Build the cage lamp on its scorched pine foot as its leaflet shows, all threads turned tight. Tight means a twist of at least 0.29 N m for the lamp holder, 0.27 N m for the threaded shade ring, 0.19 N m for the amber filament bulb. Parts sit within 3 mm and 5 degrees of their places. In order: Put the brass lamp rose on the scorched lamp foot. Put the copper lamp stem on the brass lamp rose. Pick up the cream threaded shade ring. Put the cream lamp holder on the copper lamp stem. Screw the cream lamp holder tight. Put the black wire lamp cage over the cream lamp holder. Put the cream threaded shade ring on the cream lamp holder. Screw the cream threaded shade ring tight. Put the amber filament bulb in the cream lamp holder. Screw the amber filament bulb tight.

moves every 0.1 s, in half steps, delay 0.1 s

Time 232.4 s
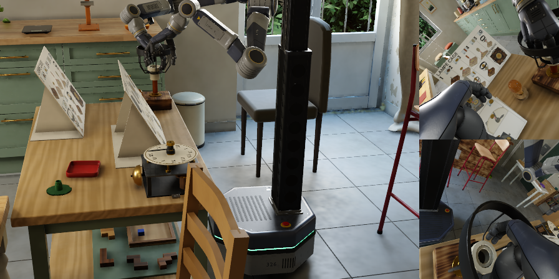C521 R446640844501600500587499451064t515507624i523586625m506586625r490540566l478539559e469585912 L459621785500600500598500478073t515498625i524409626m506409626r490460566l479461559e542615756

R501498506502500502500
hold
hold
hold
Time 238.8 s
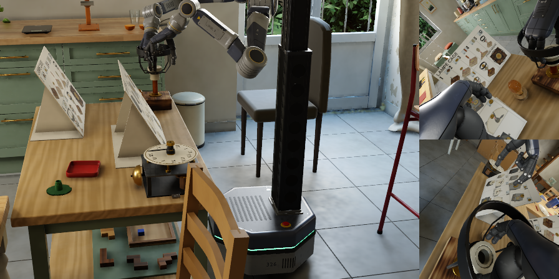C521 R445641845501600501513501401065t515507624i523586625m506587625r490540566l478539559e472587939 L459621785500600500598500478073t515498625i524409626m506409626r490460566l479461559e543615756

R504500503500404500500
R502498500500400500500
R502498500500400502500e487472380
R502498500500420502500
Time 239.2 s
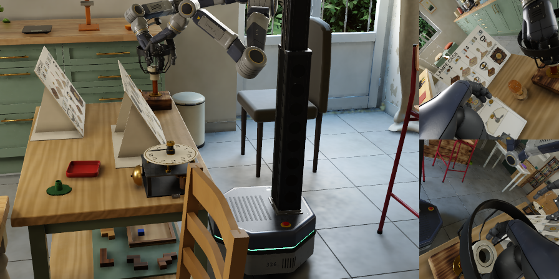C521 R445641845501600500577499436065t515507624i523586625m506587625r490540566l478539559e469587918 L458621785500600500598500478073t515498625i524409626m506409626r490460566l479461559e542615756

R502496502502458502500
hold
hold
hold
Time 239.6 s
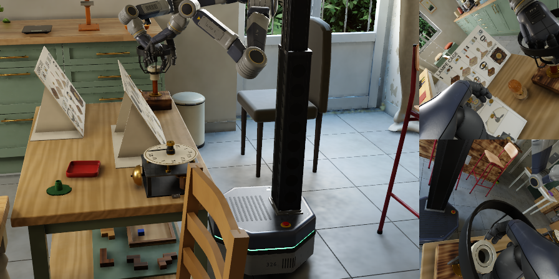C521 R445641845500600501587500451065t515507624i523586625m506587625r490540566l478539559e469585911 L459621785500600500598500478073t515498625i524409626m506409626r490460566l479461559e542615756

hold
R502502500t500503500i500496500m500497500
Rt500512500i500488500m500488500
Ri500488500m500488500
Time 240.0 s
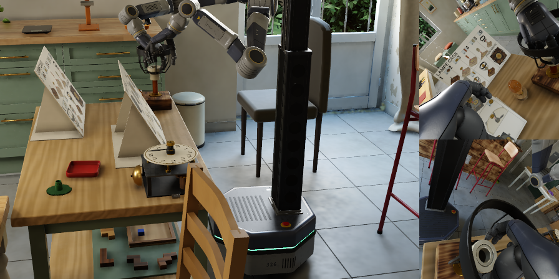C521 R445641844500600501587501451057t515511624i524582625m506583625r490540566l478539559e470585911 L459621785500600500598500478073t515498625i524409626m506409626r490460566l479461559e543615756

R502500502t500501500i500499500m500501500
R501502504500506500500t501508499i499498500m500501499r500500498l500500499
R501504504500518500500t501515498i499494499m500497498r500500497l501500497
R502504502500552500500t502517498i499492499m500494498
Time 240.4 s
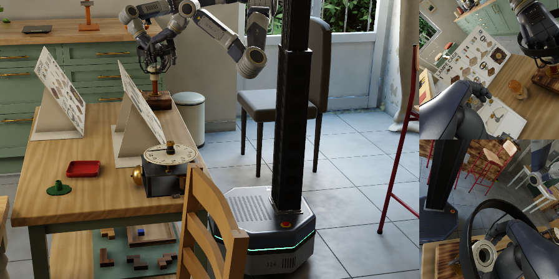C521 R445642845500600501584501446055t514512624i524582625m506581625r490540564l479539558e469586913 L459621785500600500598500478073t515498625i524409626m506409626r490460566l479461559e542615756

R502502502500584500500t502518498i499489499m500491499r500500497l501501497e506522600
R504502503500600502500r500500497
R504502503498602502500l500500498e516508600
R504502503498594500500m500493499r500500497l500500498
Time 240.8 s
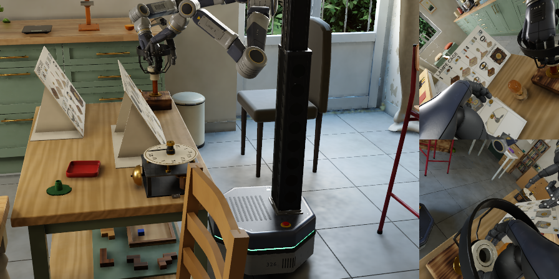C521 R445642845500600501530501404054t514512624i524581625m506580625r490540561l479540555e472589935 L459621785500600500598500478073t515498625i524409626m506409626r490460566l479461559e543615756

R504502501498586500500
R504502501498580500500t503519498r500501497l500501498e504466537
R504502501498574500500e501468520
R504502499500572500500
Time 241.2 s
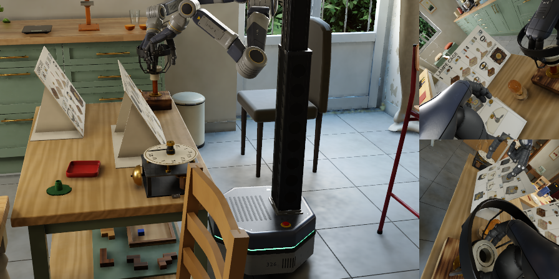C521 R445642845501600500469501405054t513512624i524580625m506580625r490541558l478541553e473583944 L459621785500600500598500478073t515498625i524409626m506409626r490460566l479461559e542615756

R504502499500572500500t504519498r500501499l500501498
R504502499500574500500
R504502499500576500500
R504502499500586500500t505519498r499501499
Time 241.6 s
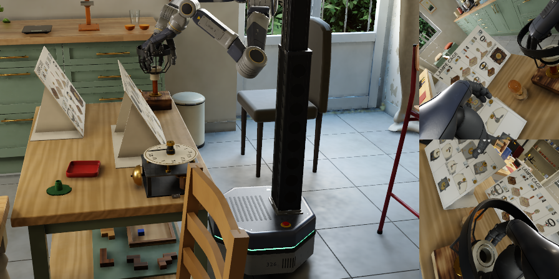C521 R445642845501600500418501442054t513512624i524580625m506580625r490542557l478542551e472582941 L459621785500600500598500478073t515498625i524409626m506409626r490460566l479461559e543615756

R503502496500596502500e485516420
R503502496502602502500
R503502496502604500500e493514397
R501502496500604500500
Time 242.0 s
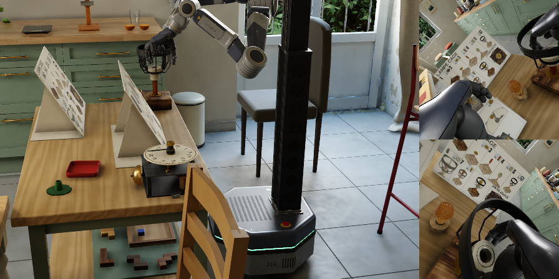C521 R445642845501600499401501516054t513512624i524580625m506580625r489542556l478542551e469585922 L459621785500600500598500478073t515498625i524409626m506409626r490460566l479461559e542615756

R501502496500602500500t506520498r500501500
R500502498502602500500e516518401
R502504498502602500500t508520498e518500406
R500502498502602500500e519482412
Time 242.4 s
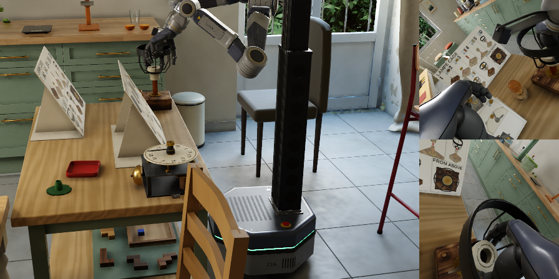C521 R446642845501600499433501574053t512512624i523580625m506580625r490543556l478542551e472588902 L459621785500600500598500478073t515498625i524409626m506409626r490460566l479461559e542615756

R498502498500598500500e519474420
R498502498500564502500
R500502500500524502500
hold
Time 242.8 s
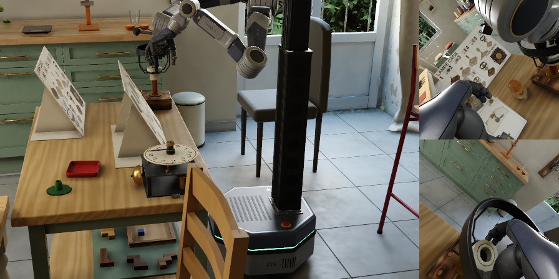C521 R446642845499600499475501597053t514513625i524582625m506581625r490543556l478542551e475585892 L459621785500600500598500478073t515498625i524409626m506409626r490460566l479461559e542615756

hold
R498500500t505514498i499491499m500493499e501492496
R498498500500498500500t502505500i500497500m500497500e499488496
R498498502500484500500t500499500i500501500m500501500
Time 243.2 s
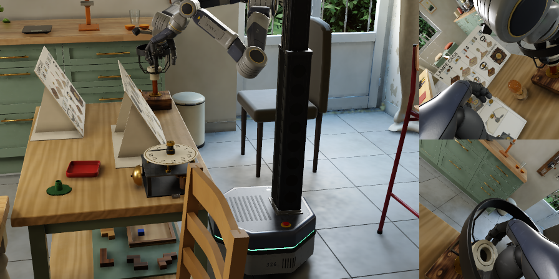C521 R446642845500600499474500597054t515513624i523582625m505581625r490543556l478542551e474584892 L459621785500600500598500478073t515498625i524409626m506409626r490460566l479461559e542615756

R500496502500466500500t500498500i500502500m500502500
R500496502500438500500t500497500i500503500m500503500
R500498502500414500500t500496500i500504500m500503500e480482562
R504498503500402500500i500502500m500503500
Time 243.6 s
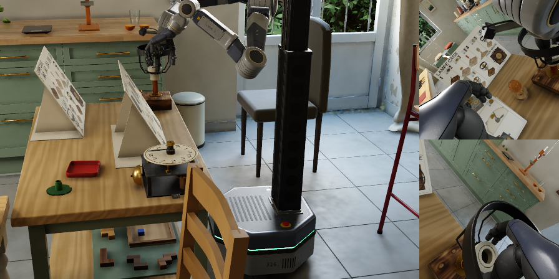C521 R445642844500600499435501576061t514509625i524586625m505585625r490543556l478542551e471581901 L458621785500600500598500478073t515498625i524409626m506409626r490460566l479461559e542615756

R504498503500400500500m501502500r500499502l500499501e481472578
R504498503500402500500r501497504l500499503
R502498502500402500500r500498506l501497504e493478592
R502498502498402500500r500499503l501498505
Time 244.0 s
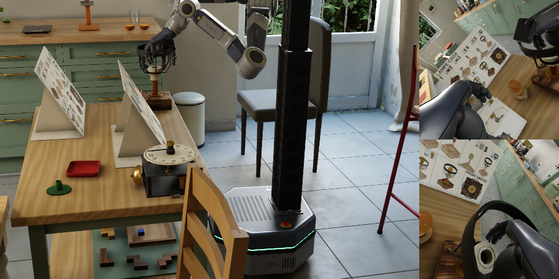C521 R445642844500600500400500509064t514507625i524586625m506586625r490541560l478540554e468576919 L458621785500600500598500478073t515498625i524409626m506409626r490460566l479461559e542615756

R501500504498402500500r500500502l501500504e507486594
R501500504500404500500t501500500r500500502l501500503
R502498502500408500500l500500502e513482571
R502498502498418498500r500500502l500500502e510474548
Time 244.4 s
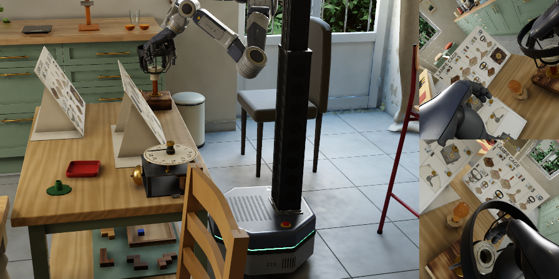C521 R446642845500600501420501440065t515507625i524586625m506586625r490541563l479539558e470572937 L459621785500600500598500478073t515498625i524409626m506409626r490460566l479461559e542615756

R500498502498430498500r500500502
R498498500498436500500r500500502
R498498500498438500500
R498496502498438500500
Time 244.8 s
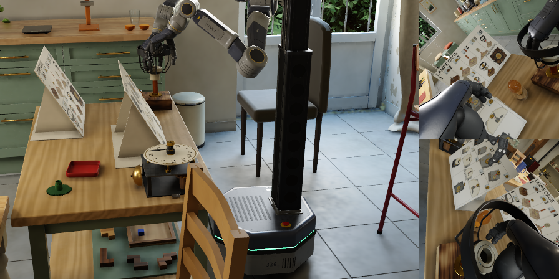C521 R446642845501600501460501408065t515507625i524586625m506586625r490540565l479539559e471572943 L459621785500600500598500478073t515498625i524409626m506409626r490460566l479461559e543615757

R500498502498438500500
R502500500500430500500e505586483
R504500501500418500500
R502500502500410500500
